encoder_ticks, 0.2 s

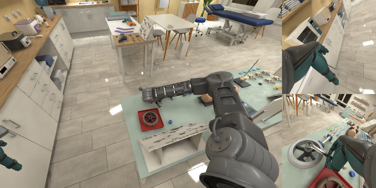R joints 24 84 -51 107 45 -93 149, 383 -592 99, 15 -12 -98, -44 -90 4, 2, tips 18 32 107, 19 55 108, 7 44 65, -10 41 59. L joints 81 25 -62 96 49 -97 58, 600 62 391, 0 0 -100, -100 0 0, 96, tips 15 12 123, 21 -106 124, 4 -106 125, -13 -107 122. Torso joints 522. Head -60 47. Camera 201 -68 766, 35 -59 -73, -86 -51 0
2323,3004,1470,3261,2555,989,3742,2,18,32,107,19,55,108,7,44,65,-10,41,59,2968,2329,1345,3137,2610,940,2705,96,15,12,123,21,-106,124,4,-106,125,-13,-107,122,522,1371,2582

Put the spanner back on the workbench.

2318,3025,1472,3268,2577,1025,3742,0,17,34,105,20,51,106,7,44,65,-10,41,58,2968,2330,1345,3137,2610,941,2704,96,15,12,123,21,-106,124,4,-106,125,-13,-107,122,522,1372,2582
